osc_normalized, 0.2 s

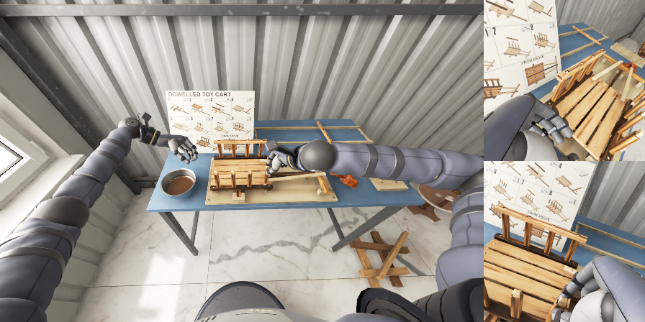R 483 -143 155, 6 34 -94, 99 -15 1, 0, tips 16 37 124, 16 57 125, 7 45 63, -10 43 56, -22 42 51. L 588 137 139, -61 -52 -60, -73 66 17, 20, tips 15 -29 124, 21 -64 126, 4 -64 125, -12 -65 122, -28 -67 110. Base. Camera 130 -9 587, 68 -8 -73, -11 -99 0

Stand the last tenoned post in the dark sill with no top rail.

[-0.003, 0.001, -0.018, 0.000, 0.000, 0.000, 1.00, 0.000, 0.000, 0.000, 0.000, 0.000, 0.000, 0.000, 0.000, 0.000, 0.000, 0.000, 0.000, 0.000, 0.000, 0.000, 0.000, 0.000, 0.000, 0.000, 0.000, 0.000, 0.58, 0.000, 0.000, 0.000, 0.000, 0.000, 0.000, 0.000, 0.000, 0.000, 0.000, 0.000, 0.000, 0.000, 0.000, 0.000, 0.000, 0.000, 0.000]
